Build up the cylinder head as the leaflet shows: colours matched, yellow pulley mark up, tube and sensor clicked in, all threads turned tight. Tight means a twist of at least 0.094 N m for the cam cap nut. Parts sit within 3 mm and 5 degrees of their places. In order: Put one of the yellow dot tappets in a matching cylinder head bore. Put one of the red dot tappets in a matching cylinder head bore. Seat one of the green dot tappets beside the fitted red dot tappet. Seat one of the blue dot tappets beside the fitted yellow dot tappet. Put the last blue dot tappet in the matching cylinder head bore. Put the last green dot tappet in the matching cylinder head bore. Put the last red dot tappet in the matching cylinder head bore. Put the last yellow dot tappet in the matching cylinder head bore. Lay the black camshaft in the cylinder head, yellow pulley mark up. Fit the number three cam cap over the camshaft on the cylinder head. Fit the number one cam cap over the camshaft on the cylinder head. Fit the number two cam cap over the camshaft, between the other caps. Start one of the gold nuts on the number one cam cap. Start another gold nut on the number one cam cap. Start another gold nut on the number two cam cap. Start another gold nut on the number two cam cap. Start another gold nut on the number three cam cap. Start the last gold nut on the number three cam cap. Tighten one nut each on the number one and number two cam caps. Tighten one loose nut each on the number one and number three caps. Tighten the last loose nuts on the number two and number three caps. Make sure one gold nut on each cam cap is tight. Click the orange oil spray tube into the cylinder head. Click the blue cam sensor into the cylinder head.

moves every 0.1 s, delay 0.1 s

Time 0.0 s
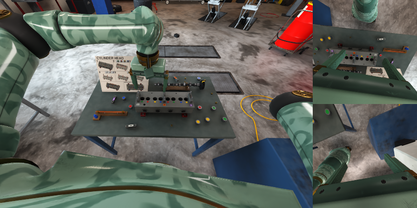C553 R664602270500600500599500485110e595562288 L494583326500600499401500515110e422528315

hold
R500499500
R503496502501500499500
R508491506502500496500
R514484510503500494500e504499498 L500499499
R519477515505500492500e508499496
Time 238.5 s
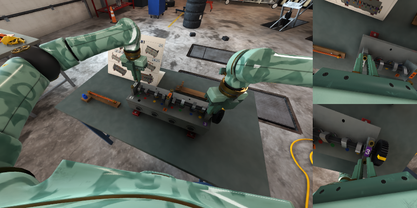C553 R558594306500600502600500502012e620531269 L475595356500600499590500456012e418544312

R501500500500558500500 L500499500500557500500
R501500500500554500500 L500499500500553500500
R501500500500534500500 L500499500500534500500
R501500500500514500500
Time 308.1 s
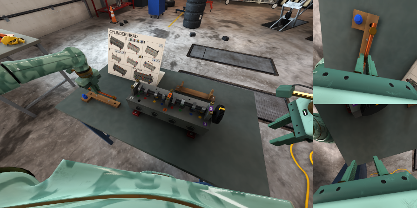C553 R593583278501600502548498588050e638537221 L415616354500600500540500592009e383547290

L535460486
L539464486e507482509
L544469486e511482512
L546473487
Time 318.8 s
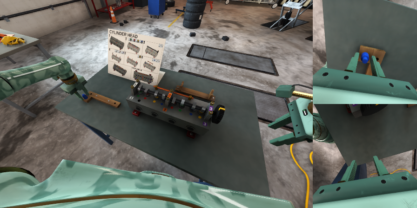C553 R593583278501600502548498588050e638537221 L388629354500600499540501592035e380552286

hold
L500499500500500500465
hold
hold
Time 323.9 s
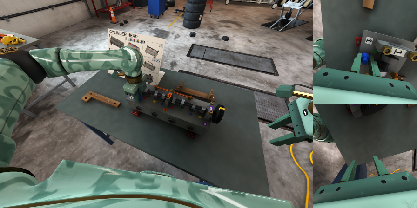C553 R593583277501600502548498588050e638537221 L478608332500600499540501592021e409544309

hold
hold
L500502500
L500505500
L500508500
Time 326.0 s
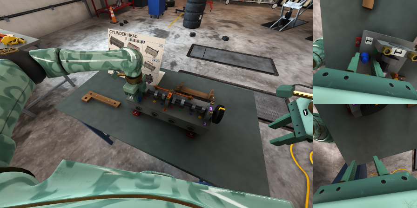C553 R593583278501600502548498588050e638537221 L478608332500600499540500592032e409544309

L500488500
L498474498
L495460496500499500500
L485458491500495500500
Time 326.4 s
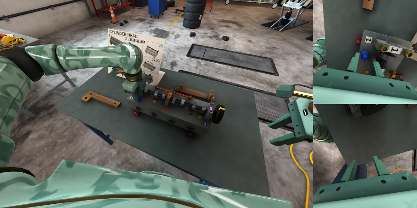C553 R593583277501600502548498588050e638537221 L478604332500600499540501592032e409541309

L469468483500490500500
L457480475500486500500
L451489472499484500500
L450493471499483501518
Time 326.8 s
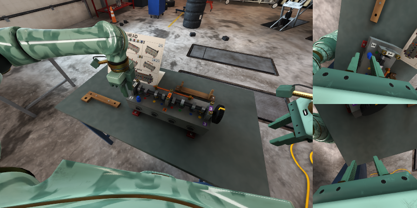C553 R593583277500600502548498588050e638537221 L469590327501600500531500595032e397532302

L451495471499483501500
L451494471499484500500
L450494471499484500500
L451495472499484501500
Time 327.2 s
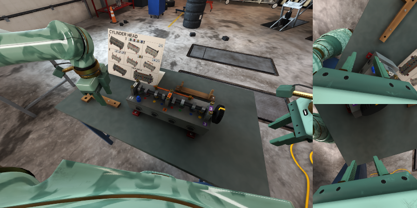C553 R593583277500600502548498588050e638537221 L449586316501600500508500600050e379531286

L455496473499485501500
L464496478499488501500
L475497485499492501500
L486499492499495501500
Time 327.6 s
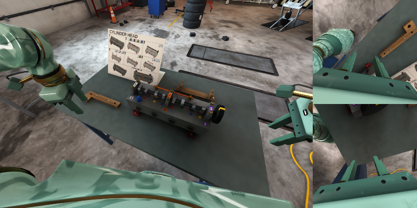C553 R593583278501600502548498588050e638537221 L428584304501600500485500599050e367535265

L494500497
hold
hold
hold
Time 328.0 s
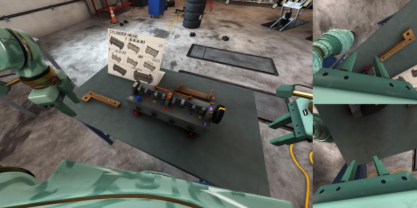C553 R593583277501600502548498588050e638537221 L425583302500600499480501598050e365536261

hold
hold
hold
hold
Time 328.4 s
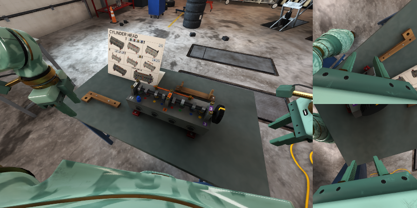C553 R593583278501600502548498588050e638537221 L425583302500600499480501598050e365536261

hold
hold
hold
hold
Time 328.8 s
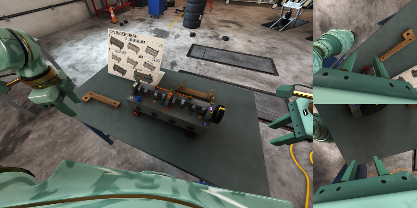C553 R593583278501600502548498588050e638537221 L425583302500600499480501598050e365536261

done
